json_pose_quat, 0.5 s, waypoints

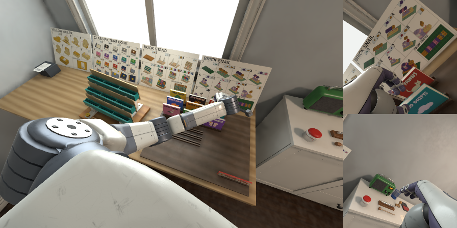R 501 -405 379, 53 0 -85, 85 0 53, 96, tips 15 -12 123, 21 106 124, 4 106 125, -13 107 122, -28 104 102. L 692 138 142, 12 25 -96, -95 -24 -18, 25, tips 15 -27 124, 24 -66 125, 6 -67 125, -10 -40 66, -21 -39 60. Base. Head 37 52. Camera 110 44 753, 49 36 -79, 60 -80 0
{"right": {"position": [0.501, -0.405, 0.379], "rotation": [0.196, 0.679, 0.680, 0.194], "gripper": 0.096, "thumb": [0.015, -0.012, 0.123], "index": [0.021, 0.106, 0.124], "middle": [0.004, 0.106, 0.125], "ring": [-0.013, 0.107, 0.122], "little": [-0.028, 0.104, 0.102]}, "left": {"position": [0.692, 0.138, 0.142], "rotation": [0.137, -0.788, 0.599, 0.030], "gripper": 0.025, "thumb": [0.015, -0.027, 0.124], "index": [0.024, -0.066, 0.125], "middle": [0.006, -0.067, 0.125], "ring": [-0.010, -0.040, 0.066], "little": [-0.021, -0.039, 0.060]}, "base": [0.000, 0.000, 0.000], "head": [0.638, 0.914]}

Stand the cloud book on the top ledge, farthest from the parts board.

{"right": {"position": [0.502, -0.405, 0.379], "rotation": [0.196, 0.679, 0.681, 0.193]}, "left": {"position": [0.692, 0.138, 0.126], "rotation": [0.137, -0.789, 0.599, 0.026]}}
